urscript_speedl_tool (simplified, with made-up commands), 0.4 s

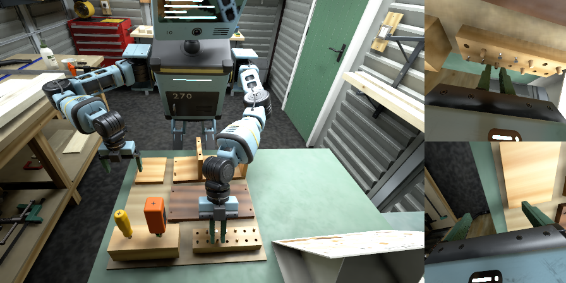R -314 582 539, 1 100 0, 100 -1 7, 110. L 42 594 284, 3 85 -53, 100 1 7, 19. Base. Camera 1461, 3 63 78, 100 -4 0

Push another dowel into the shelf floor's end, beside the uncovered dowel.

right: speedl(in_tool([0.000, 0.000, 0.000, 0.00, 0.00, 0.00]), a=5)
right: rq_move(0)
left: speedl(in_tool([0.006, 0.000, 0.009, 0.00, 0.00, 0.00]), a=5)
left: rq_move(255)
set_base([0.000, 0.000, 0.000])
